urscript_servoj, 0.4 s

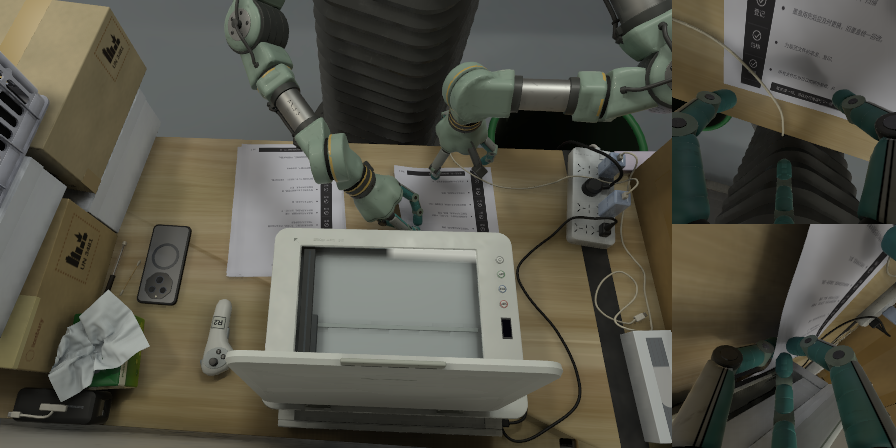R joints 53 -3 -72 59 -116 61 105, 495 219 792, -5 69 -72, -23 69 68, 6, tips 0 -10 146, 10 6 146, -10 6 146. L joints 61 53 -93 127 -146 101 25, 313 244 796, -12 5 -99, 93 -35 -12, 103, tips 0 60 147, 52 -30 147, -52 -30 147. Torso joints 392. Base. Camera 853 249 1667, -32 -18 -93, -41 91 -4
servoj([0.9276, -0.0584, -1.2634, 1.0230, -2.0270, 1.0614, 1.8241]) # right
rq_move(245) # right
set_thumb([0.000, -0.010, 0.146]) # right
set_index([0.010, 0.006, 0.146]) # right
set_middle([-0.010, 0.006, 0.146]) # right
servoj([1.0582, 0.9235, -1.6286, 2.2200, -2.5560, 1.7712, 0.4304]) # left
rq_move(69) # left
set_thumb([0.000, 0.060, 0.147]) # left
set_index([0.052, -0.030, 0.147]) # left
set_middle([-0.052, -0.030, 0.147]) # left
set_torso([0.392])
set_base([0.000, 0.000, 0.0000])

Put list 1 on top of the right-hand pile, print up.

servoj([0.9083, 0.0766, -1.2465, 1.1908, -2.0448, 1.1050, 1.8375]) # right
rq_move(252) # right
set_thumb([0.000, -0.008, 0.146]) # right
set_index([0.008, 0.005, 0.145]) # right
set_middle([-0.008, 0.005, 0.145]) # right
servoj([1.1451, 0.9506, -1.6338, 2.3338, -2.6622, 1.7443, 0.3481]) # left
rq_move(82) # left
set_thumb([0.000, 0.056, 0.147]) # left
set_index([0.048, -0.028, 0.147]) # left
set_middle([-0.048, -0.029, 0.147]) # left
set_base([0.000, 0.000, 0.0003])
